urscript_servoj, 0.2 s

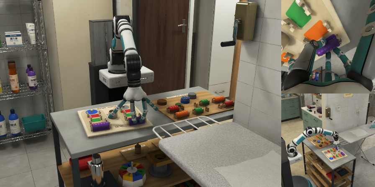R joints 16 43 70 2 59 -12, 730 -179 38, 14 0 -99, 99 -9 14, 32, tips 0 -23 152, 115 -37 127, 14 20 149, -14 20 149, -114 -37 128. Torso joints 529. Base. Camera 1829 -682 598, -85 40 -34, 43 90 0
servoj([0.2749, 0.7495, 1.2150, 0.0414, 1.0382, -0.2018])
rq_move(204)
set_thumb([0.000, -0.023, 0.152])
set_index([0.115, -0.037, 0.127])
set_middle([0.014, 0.020, 0.149])
set_ring([-0.014, 0.020, 0.149])
set_little([-0.114, -0.037, 0.128])
set_torso([0.529])
set_base([0.000, 0.000, 0.0000])

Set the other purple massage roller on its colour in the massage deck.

servoj([0.2752, 0.7329, 1.2025, 0.0408, 1.0661, -0.2006])
rq_move(196)
set_thumb([0.000, -0.026, 0.151])
set_middle([0.016, 0.022, 0.148])
set_ring([-0.016, 0.023, 0.148])
set_little([-0.113, -0.037, 0.129])
